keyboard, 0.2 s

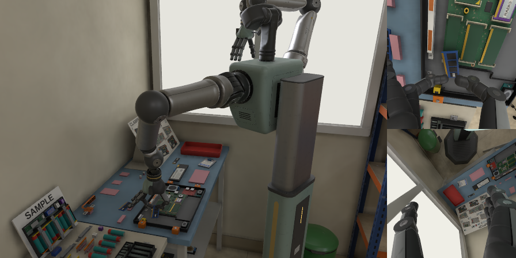R 255 186 1605, 0 100 0, -70 0 -71, 126, tips 0 -75 145, 23 74 147, 0 74 147, -23 74 147. L -160 752 1130, -3 100 6, 98 4 -18, 10, tips 0 15 129, 23 -102 129, 0 -13 131, -23 -101 131. Base. Camera 790, 0 34 94, 100 0 0

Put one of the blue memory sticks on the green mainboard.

L> r4 w9 i3 q2 l1 z18 thumb 0 7 0 middle 0 -7 0
